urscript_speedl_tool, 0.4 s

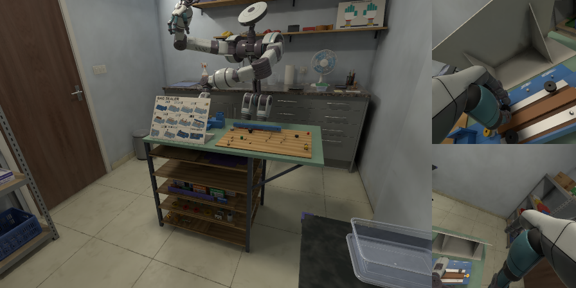R -244 -100 1715, 0 100 0, -63 0 -78, 119, tips 21 -14 152, 30 130 154, 6 130 155. L -125 479 1609, 2 100 -1, 25 0 97, 14, tips 22 -41 153, 34 -75 155, 8 -76 154. Base. Camera 1395, -2 41 91, 100 4 0

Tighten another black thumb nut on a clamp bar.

speedl(in_tool([0.000, 0.000, 0.000, 0.00, 0.00, 0.00]), a=5) # right
rq_move(0) # right
set_thumb([0.000, 0.000, 0.000]) # right
set_index([0.000, 0.000, 0.000]) # right
set_middle([0.000, 0.000, 0.000]) # right
speedl(in_tool([-0.003, -0.001, -0.001, 0.00, 0.00, 1.74]), a=5) # left
rq_move(254) # left
set_thumb([0.000, 0.000, 0.000]) # left
set_index([0.000, 0.000, 0.000]) # left
set_middle([0.000, 0.000, 0.000]) # left
set_base([0.000, 0.000, 0.000])
